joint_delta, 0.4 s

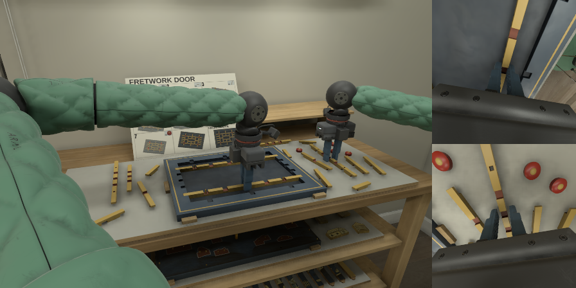R joints 82 60 -75 110 89 -99 53, 727 -343 28, 0 0 -100, -7 -100 0, 22. L joints 104 31 -100 116 99 -82 -7, 639 -1 35, 0 0 -100, -100 1 0, 12. Torso joints 450. Base. Camera 65 253 416, 88 -26 -39, -29 -96 -1

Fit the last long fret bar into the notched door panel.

R500500500500501500500480 L499500499500499500500515 B500500500
